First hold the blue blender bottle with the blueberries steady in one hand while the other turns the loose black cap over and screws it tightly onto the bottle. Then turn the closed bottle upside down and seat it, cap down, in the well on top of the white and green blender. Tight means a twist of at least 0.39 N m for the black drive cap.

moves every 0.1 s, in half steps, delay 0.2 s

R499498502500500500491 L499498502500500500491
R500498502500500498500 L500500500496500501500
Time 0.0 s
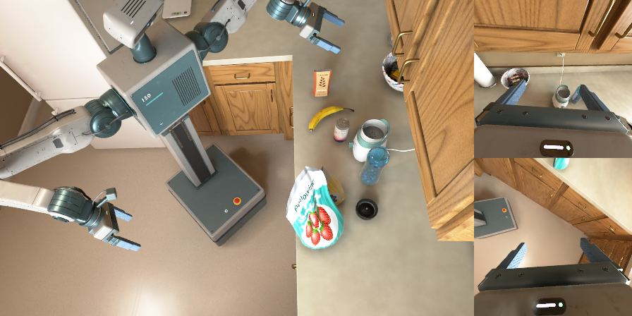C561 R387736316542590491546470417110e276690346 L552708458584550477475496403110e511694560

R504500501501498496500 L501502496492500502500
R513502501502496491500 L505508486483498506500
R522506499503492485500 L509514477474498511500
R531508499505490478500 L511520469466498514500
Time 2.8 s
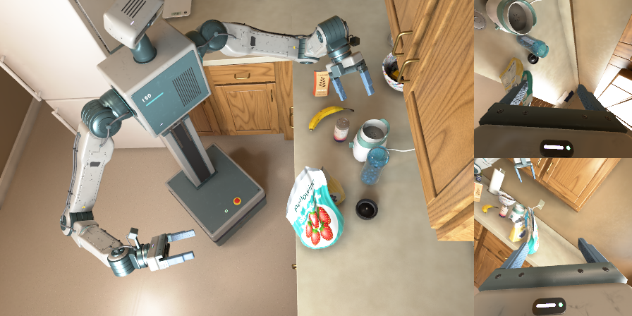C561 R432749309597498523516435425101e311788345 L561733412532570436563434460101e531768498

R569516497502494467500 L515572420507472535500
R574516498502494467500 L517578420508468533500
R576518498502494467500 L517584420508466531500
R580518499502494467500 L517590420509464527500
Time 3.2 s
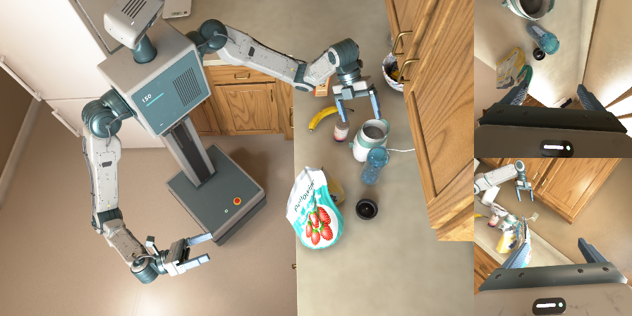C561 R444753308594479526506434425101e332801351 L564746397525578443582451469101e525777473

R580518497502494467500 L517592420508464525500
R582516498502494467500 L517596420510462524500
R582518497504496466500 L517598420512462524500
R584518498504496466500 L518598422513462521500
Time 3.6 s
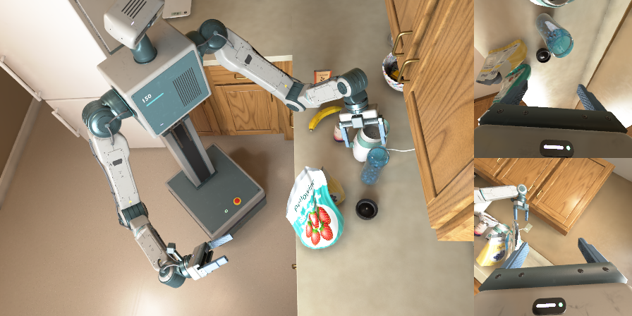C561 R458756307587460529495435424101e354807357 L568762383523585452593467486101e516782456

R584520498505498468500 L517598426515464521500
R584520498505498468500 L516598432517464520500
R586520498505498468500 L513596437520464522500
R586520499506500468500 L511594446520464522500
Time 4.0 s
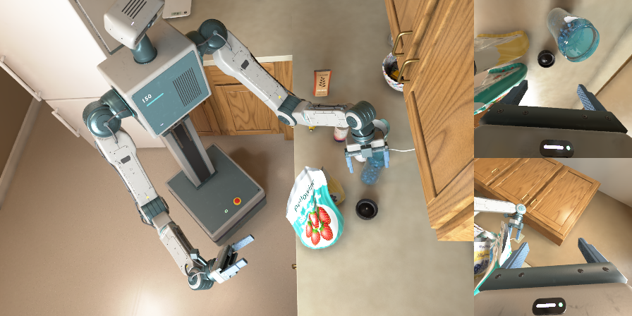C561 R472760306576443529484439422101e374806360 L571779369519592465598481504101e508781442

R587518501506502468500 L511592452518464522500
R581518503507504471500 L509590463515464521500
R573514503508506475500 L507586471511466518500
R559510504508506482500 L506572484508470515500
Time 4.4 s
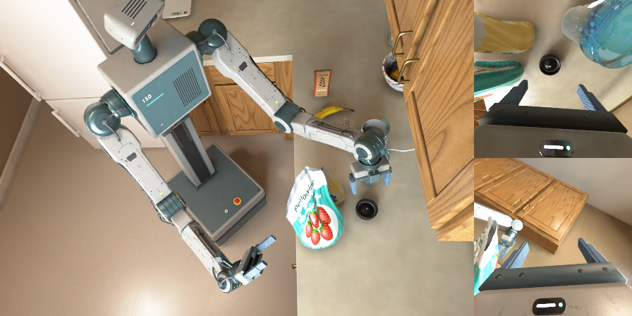C561 R487764305564428527473446420101e393799360 L573796360512597479597493524101e506775432

R542506504507504488500 L504554493503476512500
R524502504 L501530498502484508500
R509498504501502498500
L499502502500496500500
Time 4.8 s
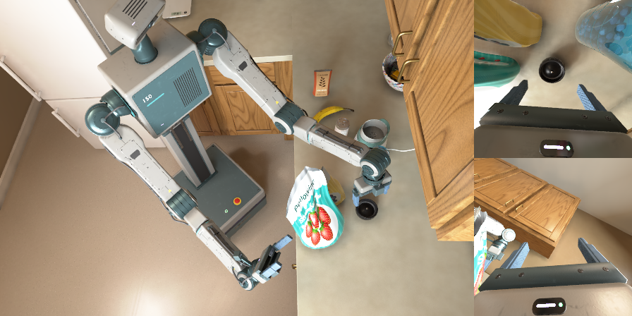C561 R496766306558421522466453419101e403792359 L574807357507598484592500538101e507772429

hold
hold
L499496502
hold
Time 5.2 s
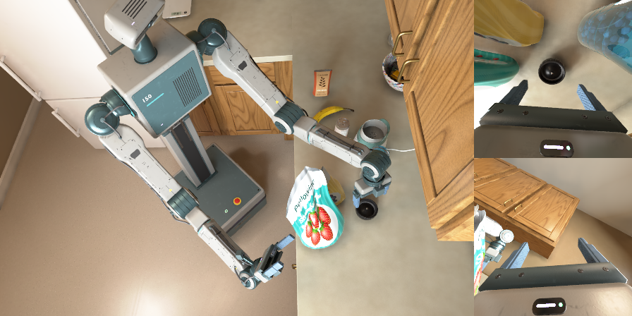C561 R497766306558421521465453419101e403792359 L574808358507598484592500540101e507771429

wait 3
R494496501 L496494501
R494494501 L494494501
hold
hold
L497496503
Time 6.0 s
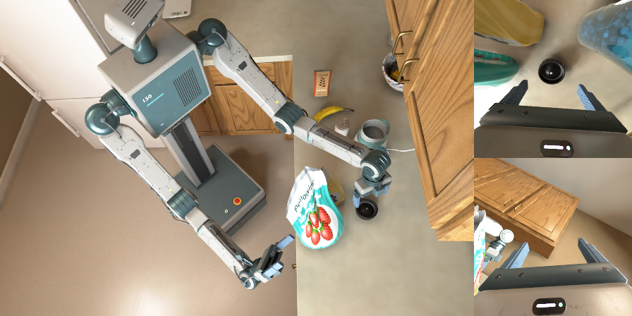C561 R497766306558421521465453419101e403792359 L574807358507598484592500540101e506772429

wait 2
L498506500
L498516499
L499536496
L500554492
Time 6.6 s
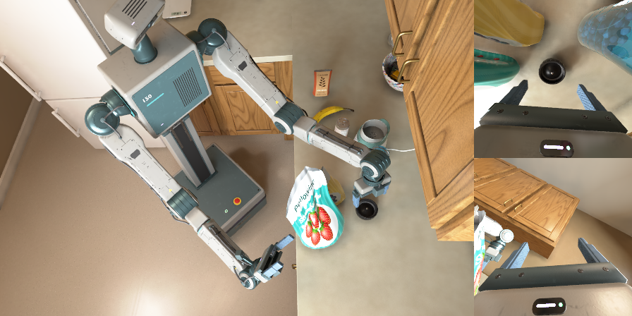C561 R496766306558421521465453419101e403792359 L574808358507598484592500540101e506772429

L500574492
L502582489
L500578492
L500564492
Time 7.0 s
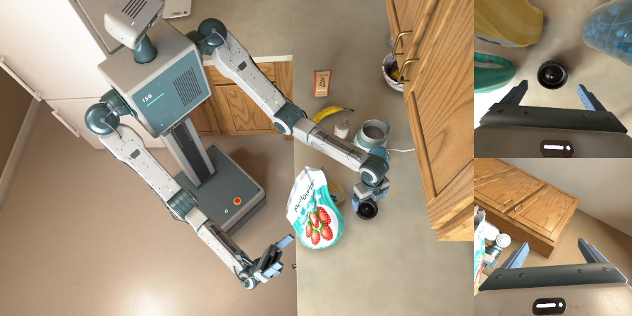C561 R496766306558421521465453419101e403792359 L574818356507599484592500540101e506772429

L499546496
L500530498498500500460
L498514500498500500460
L498504500500500500460
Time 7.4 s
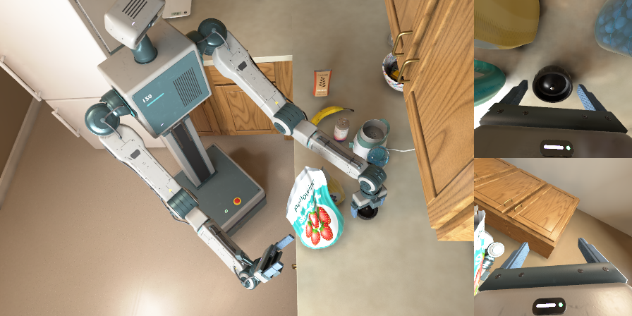C561 R497766306558421521465453419101e403792359 L575829354507599484592500540101e506770427

hold
L496496501500500500460
L497496503500500500490
L497494503500500500490
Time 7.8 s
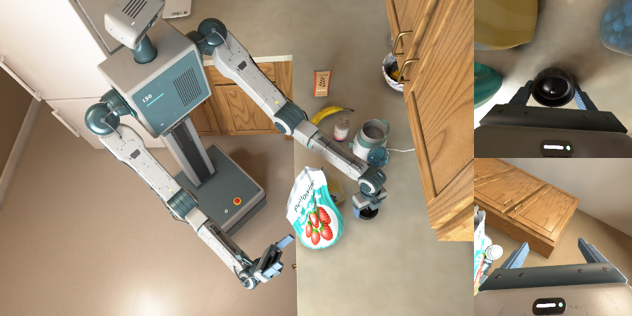C561 R496766306558421521465453419101e403792359 L575831354507599484592500540079e506769427

L497484503500500500490
L496470501496498501500
L490444494489496505500
L484420485478492510500
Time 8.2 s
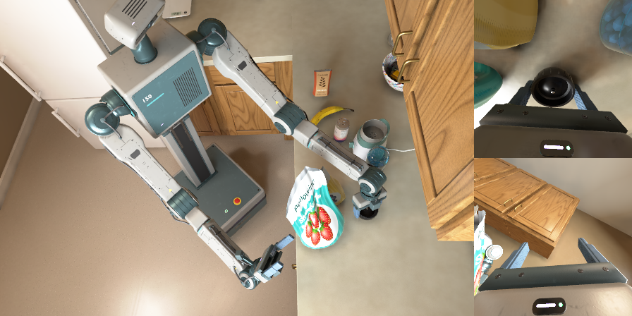C561 R497766306558421521465453419101e403792359 L575830354506598484592500540079e506769427

L470392468463494515500
L454376456451500520500
L443366444454520515500
L439362437464542505500
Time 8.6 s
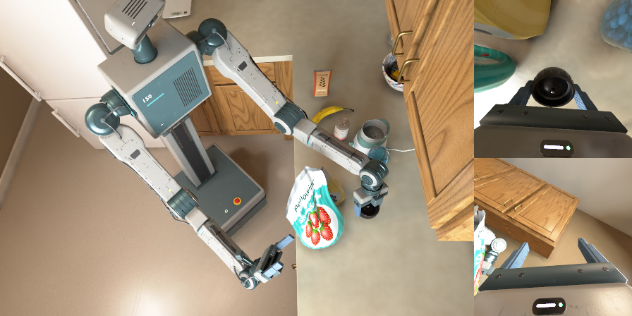C561 R496766306558421521465453419101e403792359 L572817350502595470590512542079e506774431

L434366432478558493500
L425370430486564487500
L414376433489558490500
L400382438489552498500
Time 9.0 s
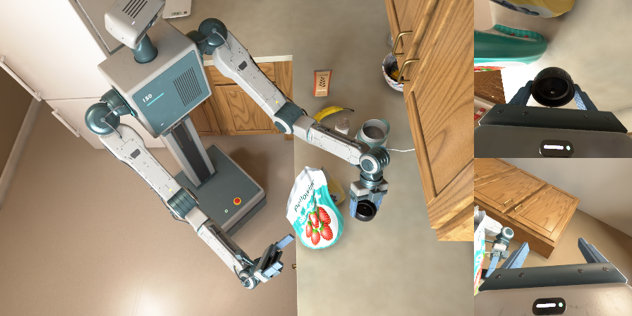C561 R497766306558421521465453419101e403792359 L562794339489588453597520516079e506769427

R495496503 L389390443494548508500
L380398445497548515500
L371410445503548520500
L366422442504548524500
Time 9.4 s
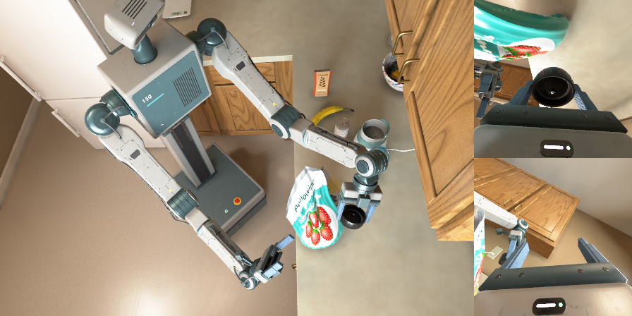C561 R496766306558421521465453419101e403792359 L545775328475585454597520484079e502759416

L363436437498544525500
L365448434492536525500
L379460441487526524500
L397468451487518522500
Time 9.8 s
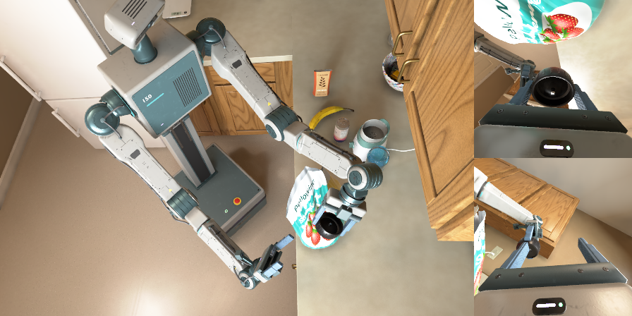C561 R496766306558421521465453419101e403792359 L523763317452580464585533459079e497745406

R499496504 L425476465488512517500
L447484478491510513500
L471490491
hold
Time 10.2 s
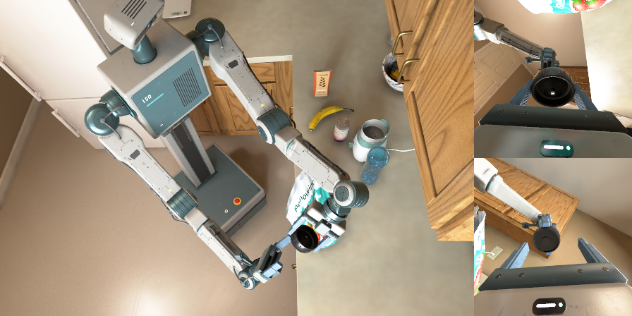C561 R496766306558421521465453419101e403792359 L506758309439571465576539447079e492741402

hold
hold
hold
hold
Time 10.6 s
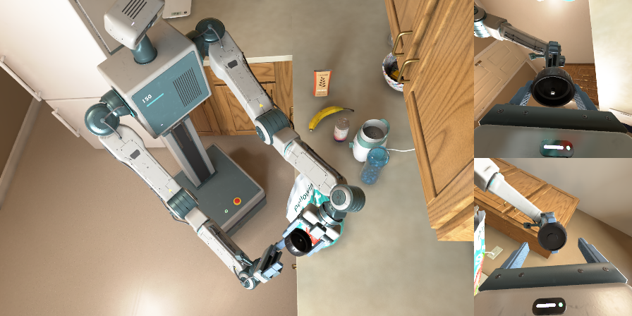C561 R496766306558421521465453419101e403792359 L504757307437570465574539445079e492741402

R499496504
L499498506
hold
R499496504 L498498507
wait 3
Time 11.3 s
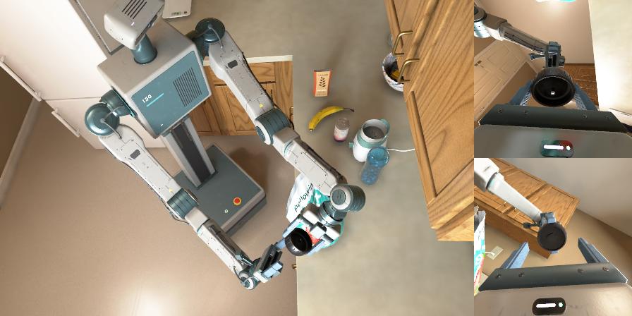C561 R496766306558421521465453419101e403792359 L504757308437570465574539446079e492741402

R503492505
R512484507
R525470510
R534460512
R539452515
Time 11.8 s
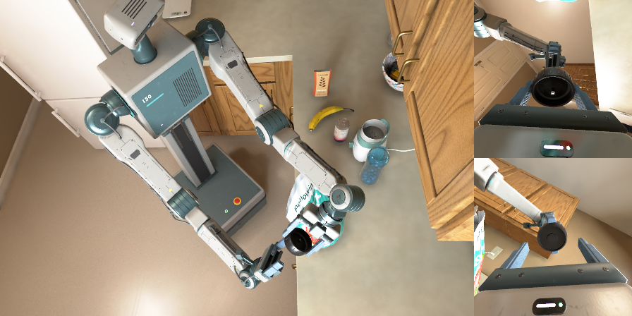C561 R498765306558421521465453419101e404792359 L504757308437570465574539446079e492741402

R537450516
R528458514
R519470510500500500460
R510482506500500500460
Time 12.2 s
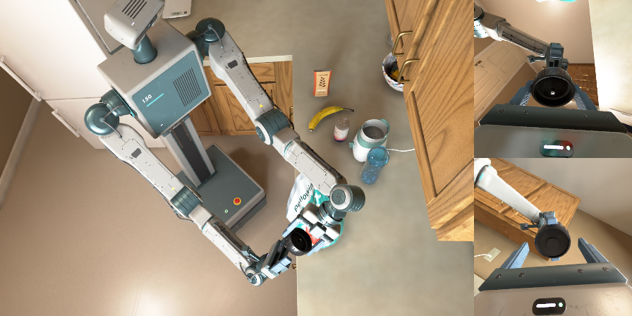C561 R504757308557421521465453419101e408789360 L504758308437570465574540446079e492741402

R503490503500500500460
R499494502500500500460
R497496503500500500460
R497496503500500500490
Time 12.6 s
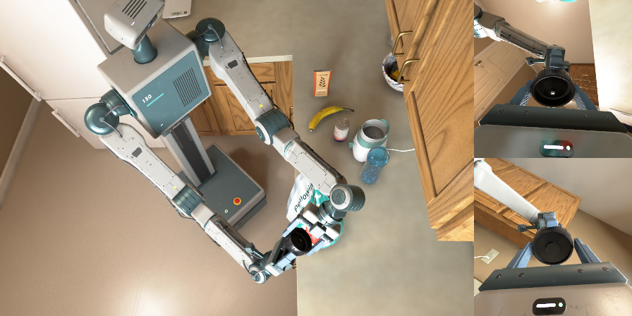C561 R506755309558421521465453419078e409788360 L504757308437570465574539446079e492741402

R497496503500500500490 L499498504500500500515
R497496503500500500490
hold
hold
hold
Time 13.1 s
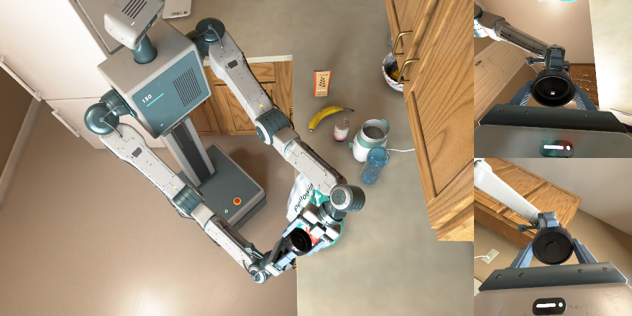C561 R506755309558421521465453419077e409788360 L504757308437569465574540446079e492741402

hold
hold
hold
L498494507
L504488509
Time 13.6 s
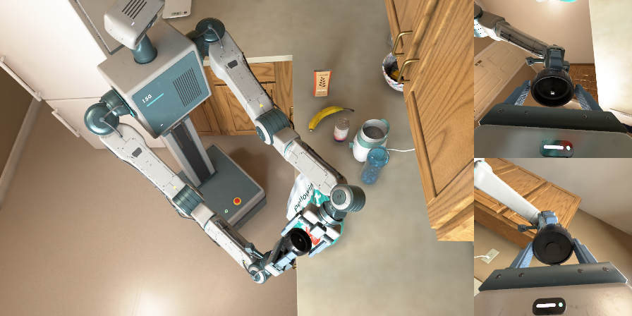C561 R506755309558421521465453419077e409788360 L504758308437569465574540446094e492741402

L516480517499502496500
L540472527495506487500
L559468539489510474500
L576476549485516456500
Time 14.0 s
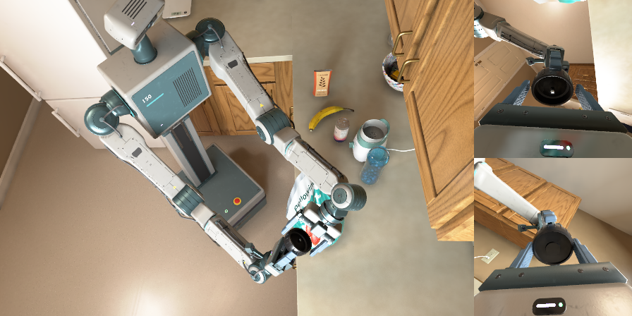C561 R506755309558421521465453419077e409788360 L506756309438570465574539445094e493740403

L586488555482522443500
L590502558482526434500
L595510561480528429500
R499496502 L598514565484530426500
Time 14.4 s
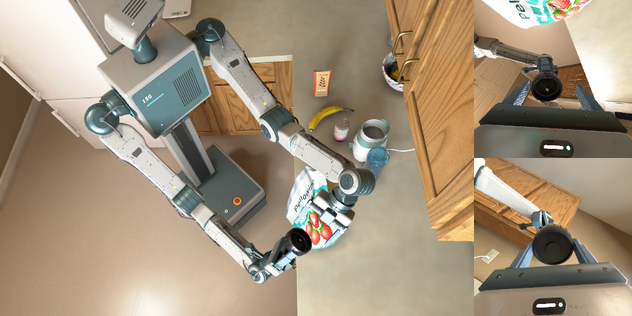C561 R506755309558421521465453419077e409788360 L519753316454581464575513435094e496744406

L598516571486530425500
L593516584490528424500
L585518603492524424500
L569522623496520423500
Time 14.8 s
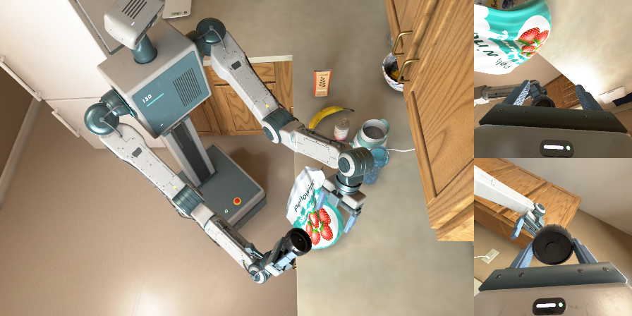C561 R506755309558421521465453419077e409788360 L536755327485591460560476424094e497756411

L557526640498518422500
L548530647499516422500
L544532648503516421500
L544532638507516420500
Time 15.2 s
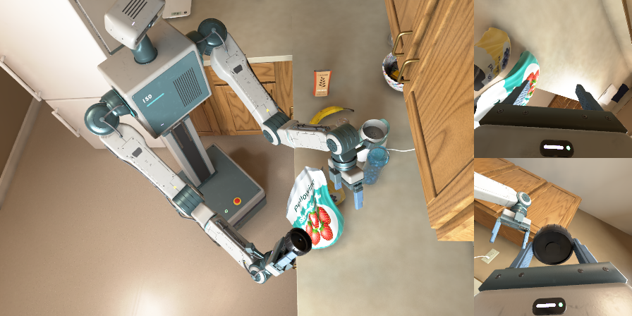C561 R506755309558421521465453419077e409788360 L549759348521588457533452419094e494778423

L543532627512516421500
L545534615515516420500
L544534603520514421500
L545536590522512423500
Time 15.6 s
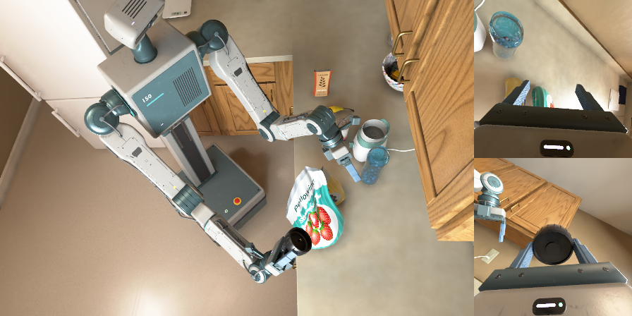C561 R506755309558421521465453419077e409788360 L556765371554571456501447415094e488798441

L542536580524510422500
L540540571527508425500
L534540562529508427500
L528536549528506436500
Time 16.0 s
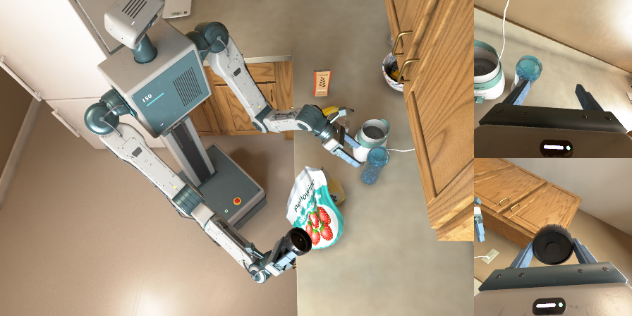C561 R506755309558421521465453419077e409788360 L565772386578546458473465410094e479811462

L522530538526506446500
L512522526520504462500
L508516515514504474500
L502508508509502485500
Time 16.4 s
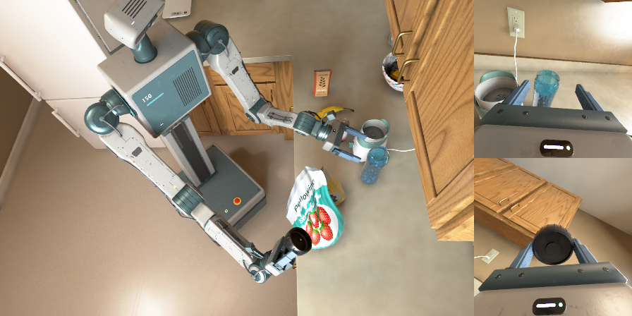C561 R506755309558421521465453419077e409788360 L570778394589522461462492408094e473816476

hold
L499498502501500498500
hold
hold
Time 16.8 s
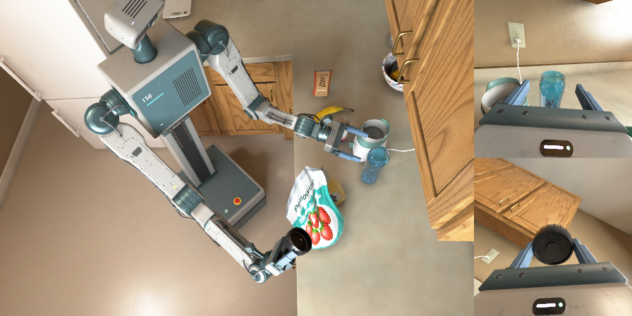C561 R507755309558421521465453419077e409788360 L571780395590516461460500408094e472816479

L496498501
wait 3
L498496500
R496496501 L498496499
hold
L498496499
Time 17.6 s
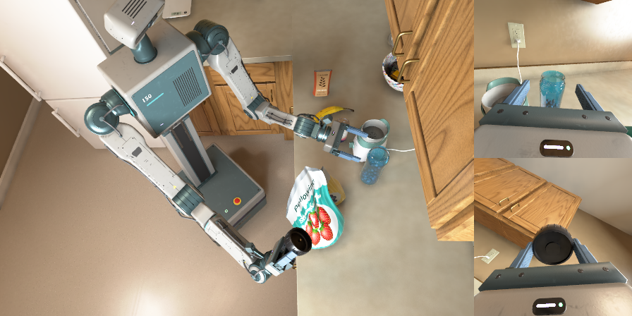C561 R506755309558421521465453419077e409788360 L571780395590516461460500408094e472817479

R496496501
hold
hold
L503502497
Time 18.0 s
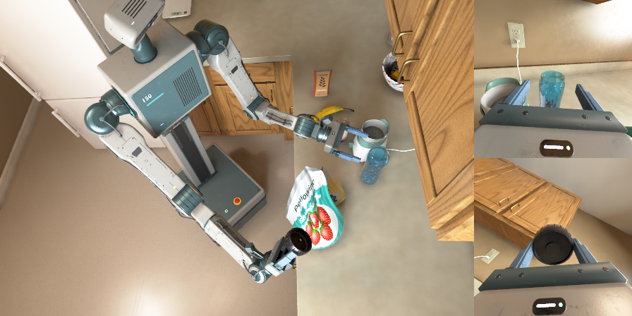C561 R506755309558421521465453419077e409788360 L571780395590516461460500408094e472816478

L513510495
R496496501 L528524487
L541538482
L554550477
L562556475
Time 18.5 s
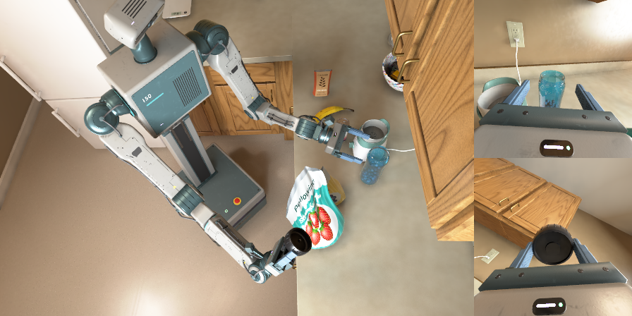C561 R506755309558421521465453419077e409788360 L574783393591516461460500408094e474816478

L558552476
L549542480
L534530486
L522518490500500500460
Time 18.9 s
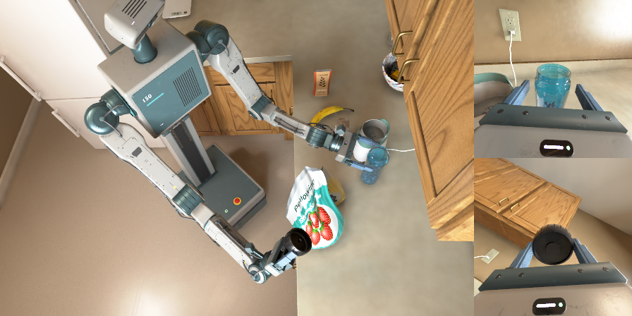C561 R506755309558421521465453419077e409788360 L584792389591516461460500408094e479814475

L511508495500500498460
L504502499500500500460
hold
hold
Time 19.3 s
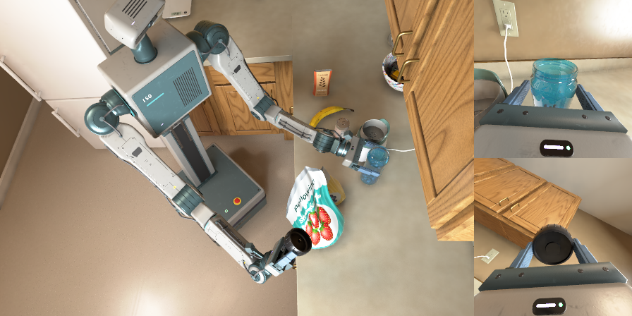C561 R506755309558421521465453419077e409788360 L589796387591515461460500408094e480813474

L496496501500500500460
L496494501500500500490
R499496502498500500500 L498484499498500499490
R499496504495500503500 L497468497497500497490
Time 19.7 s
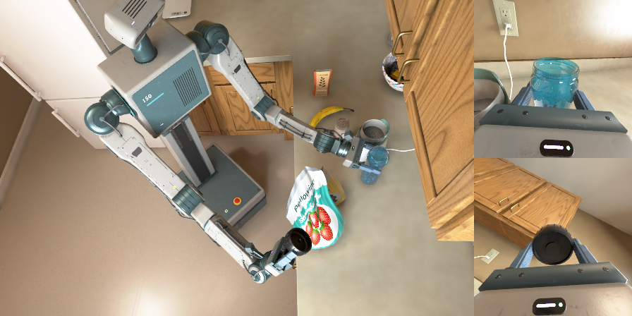C561 R506755309558421521465453419077e409788360 L589796387591516461460500408072e480813474

R504494507489500507500 L495442487490500492500
R507494511484498510500 L492426477482500486500
R510492514479498513500 L490420459474508478500
R514494515474498519500 L489428445472518468500
